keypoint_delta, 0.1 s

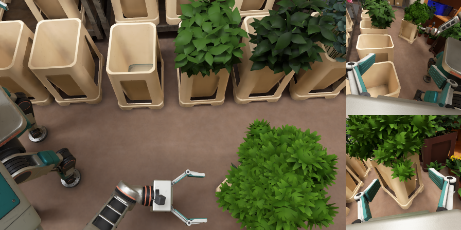R 82 871 68, 97 24 -1, -1 0 -100, 133. L -668 654 655, 84 42 -34, -37 0 -93, 144. Camera 1237, -3 92 40, 100 3 0

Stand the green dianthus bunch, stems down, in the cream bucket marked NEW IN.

R472455500488534502491534502
